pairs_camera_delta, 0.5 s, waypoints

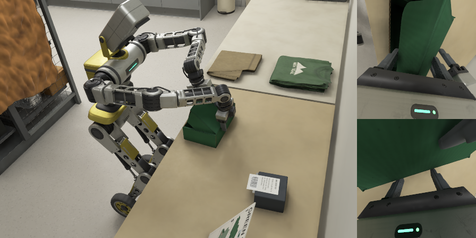R 227 14 1537, 21 58 79, 40 -79 47, 70. L 136 -72 1571, 38 79 48, 82 -4 -58, 86. Base. Camera 1889, -10 -76 -64

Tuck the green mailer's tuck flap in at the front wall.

R: position x=-8 y=+12 z=-45 rotation rx=+0.0 ry=-0.1 rz=+0.0 | L: position x=-7 y=+15 z=+18 rotation rx=+5.9 ry=-8.6 rz=+8.8 grip=+12 | base forward=+0 left=+0 turn_left=+0.0
